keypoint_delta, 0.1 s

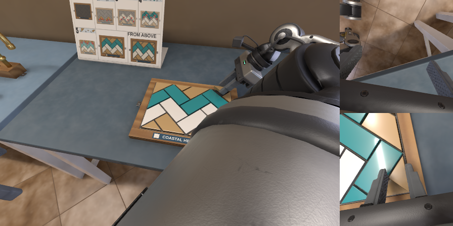R 194 352 386, -49 87 9, 18 0 98, 30. L -343 306 82, 0 100 0, -73 0 68, 110. Base. Head -49 53. Camera 405, 0 80 61, 100 0 0

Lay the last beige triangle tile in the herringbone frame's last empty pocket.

R499507501505500529495500471 L500500500497500503503500497 B500500500
